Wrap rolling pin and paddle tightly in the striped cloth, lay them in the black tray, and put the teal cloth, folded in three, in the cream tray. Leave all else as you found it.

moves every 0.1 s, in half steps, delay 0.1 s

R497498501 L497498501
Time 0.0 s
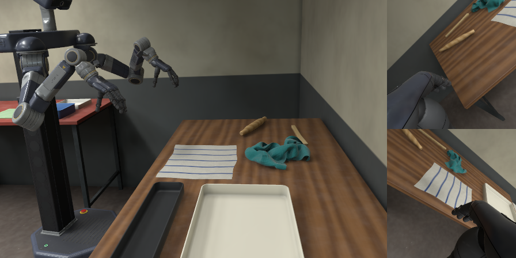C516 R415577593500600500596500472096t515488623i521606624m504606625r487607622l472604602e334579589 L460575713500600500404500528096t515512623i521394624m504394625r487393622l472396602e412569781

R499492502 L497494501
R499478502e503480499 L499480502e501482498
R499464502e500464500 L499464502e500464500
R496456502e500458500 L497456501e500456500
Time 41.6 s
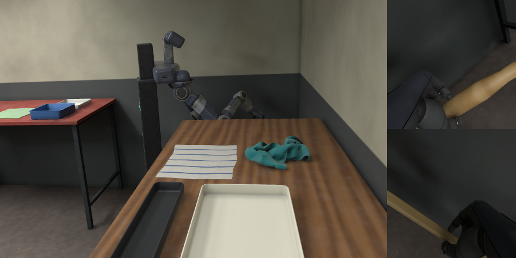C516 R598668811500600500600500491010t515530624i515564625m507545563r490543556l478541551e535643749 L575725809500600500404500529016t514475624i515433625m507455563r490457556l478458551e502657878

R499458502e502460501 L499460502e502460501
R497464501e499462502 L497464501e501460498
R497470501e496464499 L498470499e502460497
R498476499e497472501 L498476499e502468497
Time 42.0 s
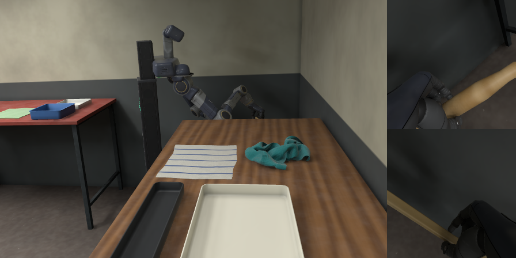C516 R598659811500600500600500491010t515530624i515564625m507545563r490543556l478541551e535634750 L575716810500600500404500529016t514475624i515433625m507455563r490457556l478458551e502648878

R498484499e500482500 L499482502e501480498
R499490502 L499488502e500490500
R499494502
hold
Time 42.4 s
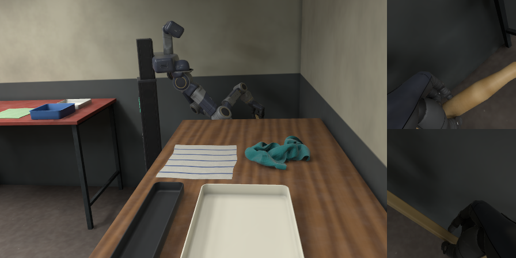C516 R599656811500600500600500491010t515530624i515564625m507545563r490543556l478541551e534630749 L575713810500600500404500529016t514475624i515433625m507455563r490457556l478458551e502643877

hold
hold
R497492501 L500494500
R497484501e502488501 L500484500e503488499
R497476501e500476500 L500474500e503474499
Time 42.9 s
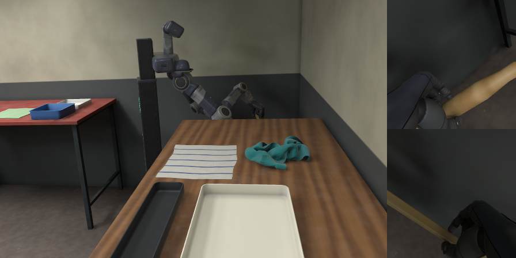C516 R599655811500600500600500491010t515530624i515564625m507545563r490543556l478541551e534630749 L575713809500600500404500529016t514475624i515433625m507455563r490457556l478458551e502643877

R497466501e500466500 L499464502e503464499
R498458499e502460501 L497458501e502460501
R500450500e503456502 L497450501e501460503
R499448502e505456503 L497448501e501460503
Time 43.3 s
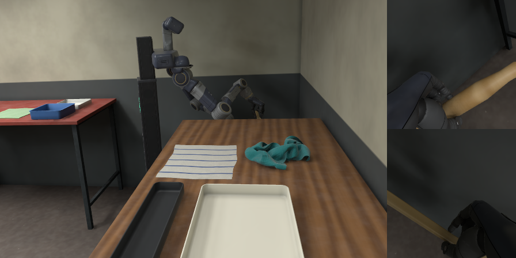C516 R599647811500600500600500491010t515530624i515564625m507545563r490543556l478541551e535620749 L575704809500600500404500529016t514475624i515433625m507455563r490457556l478458551e502634878

R497454501e503458502 L499454502t503476492e500460500
R497458501e500460500 L498458499e501460498
R497458501e502460501 L498458499e503460499
R497460501e502460501 L498460499e503460499
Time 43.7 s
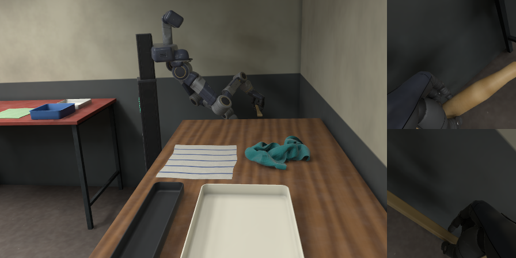C516 R598638811500600500600500491010t515530624i515564625m507545563r490543556l478541551e535614750 L575695810500600500404500529016t515475624i515433625m507455563r490457556l478458551e502627878

R500460500e502460501 L499458502e503460499
R500460500e500460500 L499460502e501460498
R497458501e502460501 L497458501e501458498
R497460501e499460502 L498460499e503458499
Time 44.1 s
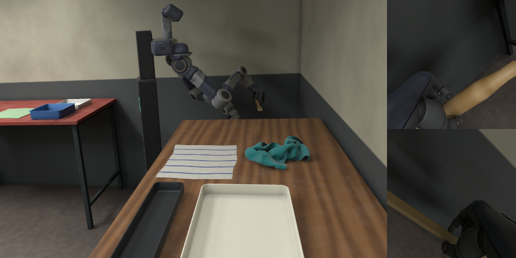C516 R599628811500600500600500491010t515530624i515564625m507545563r490543556l478541551e535602750 L575685810500600500404500529016t515475624i515433625m507455563r490457556l478458551e502616878

R497460501e500460500 L500458500e503458499
R497458501e502458501 L497456501e502460501
R497456501e502458501 L497456501e502460501
R497458501e502460501 L497460501e501460498
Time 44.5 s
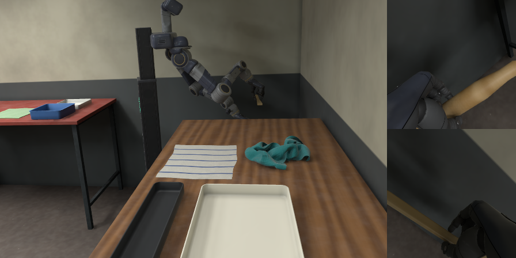C516 R599620811500600500600500491010t515530624i515564625m507545563r490543556l478541551e535596749 L575677809500600500404500529016t515475624i515433625m507455563r490457556l478458551e502609878

R499460502e502460501 L499460502e501460498
R500460500e502460501 L500460500e503460499
R497460501e502462501 L498460499e503460499
R497462501e499462502 L497462501e503460499
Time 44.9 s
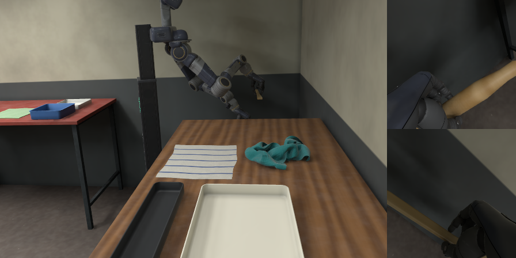C516 R599611811500600500600500491010t515530624i515564625m507545563r490543556l478541551e535587750 L575668810500600500404500529016t515475624i515433625m507455563r490457556l478458551e502601878

R497462501e499460502 L497460501e501460498
R497462501e500460500 L497462501e501458498
R497470501e497462501 L497470501e502458497
R498480499e497476501 L499480502e502472497
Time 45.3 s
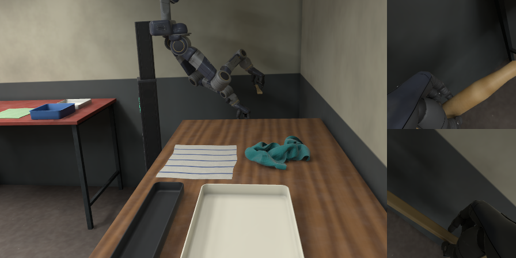C516 R599602811500600500600500491010t515530624i515564625m507545563r490543556l478541551e534576749 L575659809500600500404500529016t515475624i515433625m507455563r490457556l478458551e502589877

Re500490500 L499490502e503490499
hold
hold
hold
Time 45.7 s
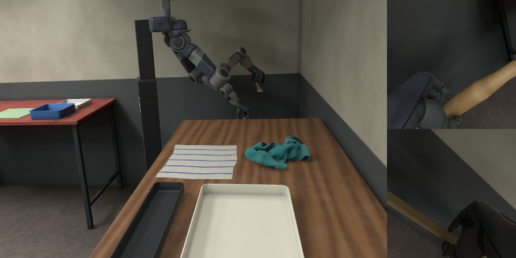C516 R599601811500600500600500491010t515530624i515564625m507545563r490543556l478541551e534575749 L575658809500600500404500529016t515475624i515433625m507455563r490457556l478458551e502588877

hold
R494494487 L499484538500498500500
R494492472500498500500 L503472573500494500500
R495490468500496500500 L502466585500494500500
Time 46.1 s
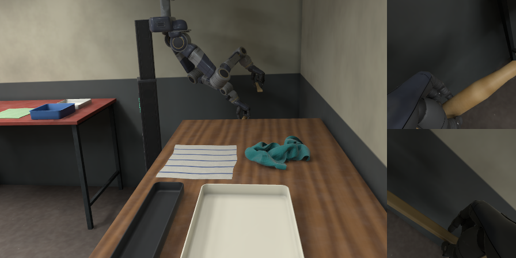C516 R598600808500600500600500492010t515530624i515564625m507545563r490543556l478541551e533576747 L576655817500600500404500527016t515475624i515433625m507455563r490457556l478458551e498590882

R495490468500496500500 L503462583501494498500e463508543
R495490468 L505458580500494500500e469502540
R496492469500498500500 L505456577500494500500e474500533
R495492471500496500500 L509450575500494500500
